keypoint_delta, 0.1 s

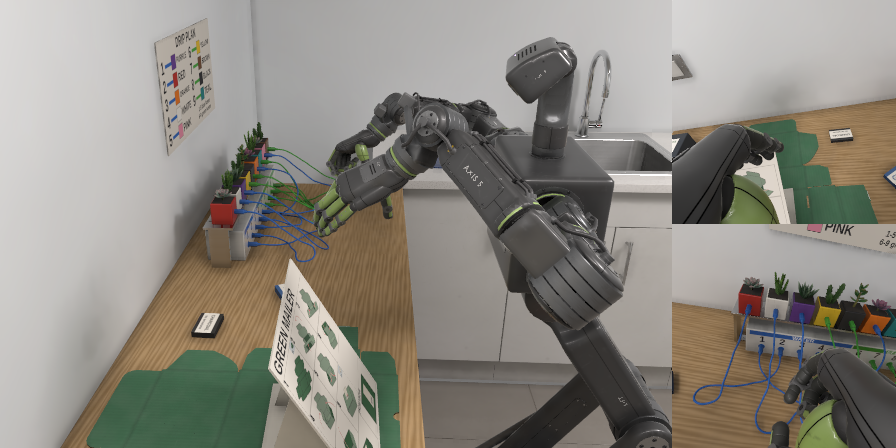R 21 567 1524, -15 90 -41, -94 -1 33, 10, tips 17 30 106, 18 65 108, 6 44 74, -10 40 66, -21 39 59. L 28 429 977, -9 90 42, 98 0 21, 96, tips 15 12 123, 21 -106 124, 4 -106 125, -13 -107 122, -28 -104 103. Base. Camera 764, 0 41 91, 100 1 0

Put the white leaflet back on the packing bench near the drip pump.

R500500500t499500500i500500500m500500500r500500499l500500499 L494499494505501493504503498t500494500i500503501m500503500r500503500l500502501 B500500500
